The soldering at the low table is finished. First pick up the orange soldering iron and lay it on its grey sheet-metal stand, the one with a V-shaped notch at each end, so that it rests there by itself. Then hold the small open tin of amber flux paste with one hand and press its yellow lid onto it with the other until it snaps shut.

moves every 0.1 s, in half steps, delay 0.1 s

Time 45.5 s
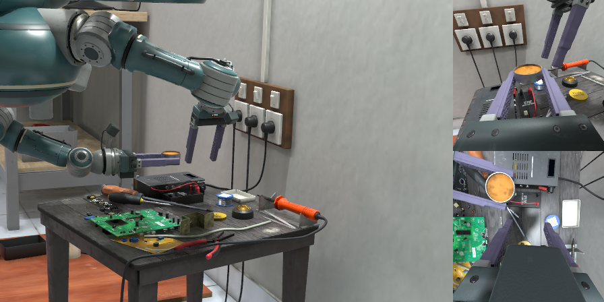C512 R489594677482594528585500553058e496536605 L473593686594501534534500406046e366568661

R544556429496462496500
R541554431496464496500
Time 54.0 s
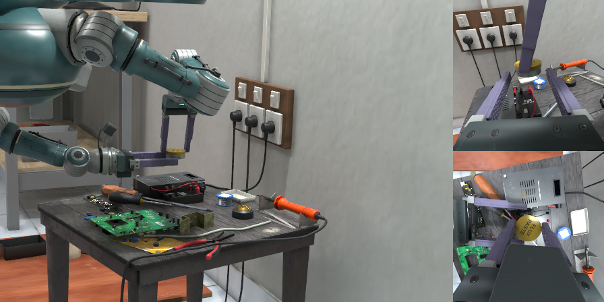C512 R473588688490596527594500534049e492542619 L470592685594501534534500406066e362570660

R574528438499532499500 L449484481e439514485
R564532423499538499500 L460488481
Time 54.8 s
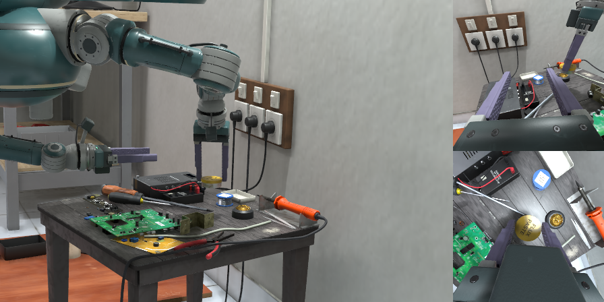C512 R497601662503596527599500490049e497526593 L458589681594501534534500406066e349573656

R505578489
R500558497
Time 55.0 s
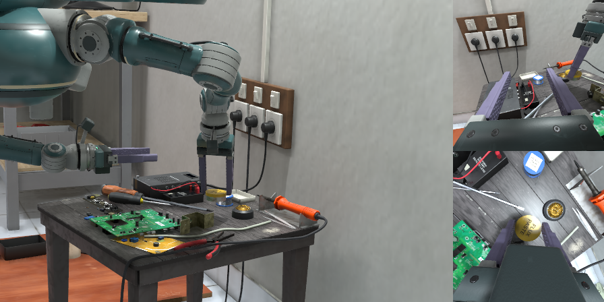C512 R499609658504596527599500483049e497527592 L459589681594501534534500406066e349573656

R500540500
R501530499
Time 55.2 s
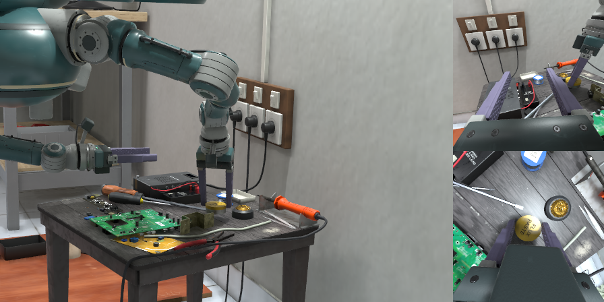C512 R499615658505596527598500483049e496532592 L458589681594501534534500406066e349573656

R500518500
hold
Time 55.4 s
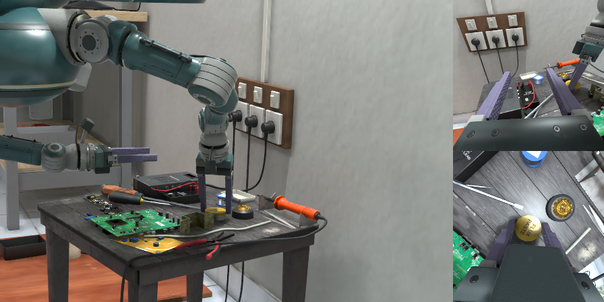C512 R499619658505596527598500483049e495534593 L458589681594501534534500406066e349573656

hold
hold
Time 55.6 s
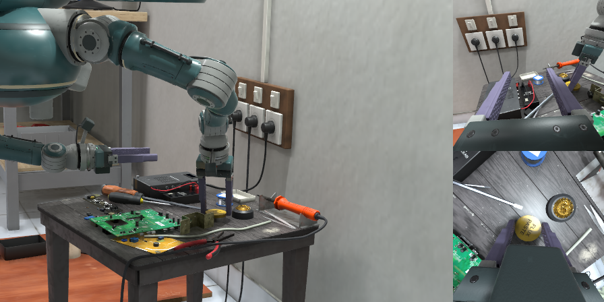C512 R499619658505596527598500483049e495535593 L459589681594501534534500406066e349573656

R500504500500500500510
R500504500500500500509
hold
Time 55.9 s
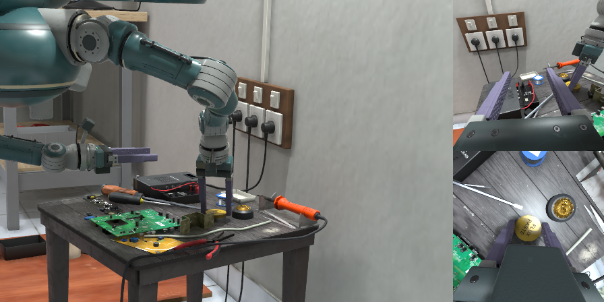C512 R499619658505596527598500483049e495535593 L459589681594501534534500406066e349573656

R499500501
Re503492503
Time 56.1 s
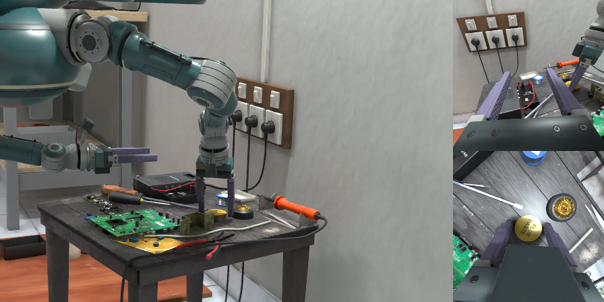C512 R499620658505596527598500483059e495535593 L458589681594501534534500406066e349573656

hold
Re506488508
